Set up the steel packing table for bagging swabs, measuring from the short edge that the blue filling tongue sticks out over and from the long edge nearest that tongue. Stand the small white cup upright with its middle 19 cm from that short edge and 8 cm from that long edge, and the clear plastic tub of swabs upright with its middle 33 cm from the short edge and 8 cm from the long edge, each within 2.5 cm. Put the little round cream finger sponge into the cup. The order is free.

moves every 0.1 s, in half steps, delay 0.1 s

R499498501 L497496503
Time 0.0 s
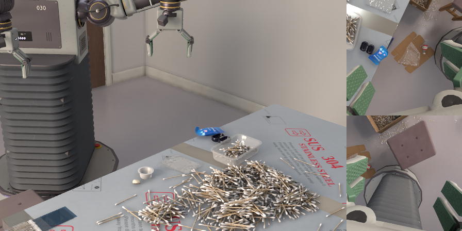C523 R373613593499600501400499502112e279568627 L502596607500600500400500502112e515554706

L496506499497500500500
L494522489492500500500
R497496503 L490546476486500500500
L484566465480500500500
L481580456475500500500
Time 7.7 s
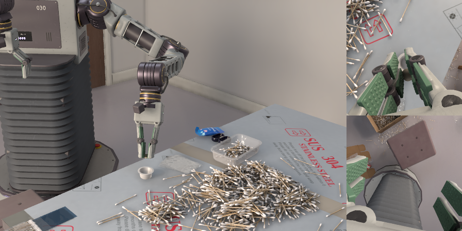C523 R373613593499600501400499502112e279568627 L487653545495590456401500511014e503614669

L497522480
L496522490
L497516497
L499508501
L499500501500500500540
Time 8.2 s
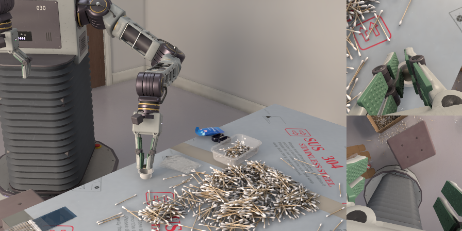C523 R373613593499600501400499502112e279568627 L486660540495590457401500511014e499617665

L499496501500500500540
L499494501499500499540
L499494501499500499533
hold
hold
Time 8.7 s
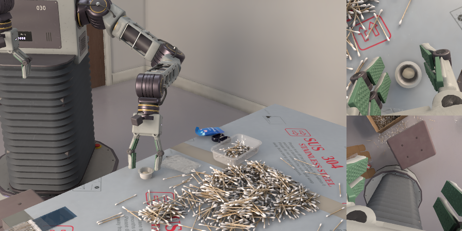C523 R373613593499600501400499502112e279568627 L486660540495590456401500511066e499617665

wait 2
L499506501
L499516501
L499520501
L499516501
L497508503
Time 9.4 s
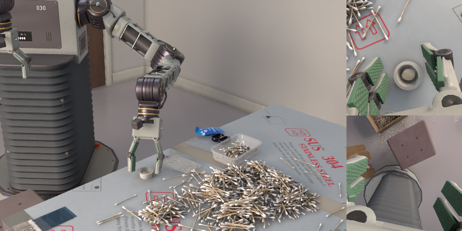C523 R373613593499600501400499502112e279568627 L486664540495590456401500511066e499619666

hold
hold
L500496503500500500468
hold
hold
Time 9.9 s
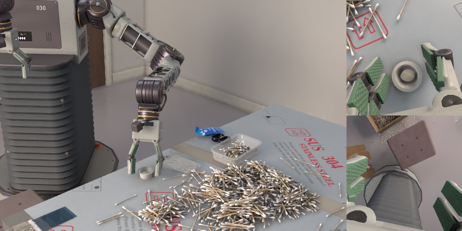C523 R373613593499600501400499502112e279568627 L486665540495590456401500511057e499619666

L499496501
L499496501500500500493
hold
L499494501
L499484501
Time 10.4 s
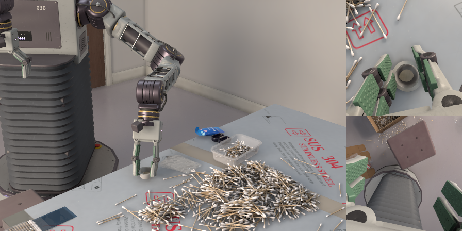C523 R373613593499600501400499502112e279568627 L486665540495590456401500511037e499619666

L499472501
L499466501
L499468501
L499480501
L499490501
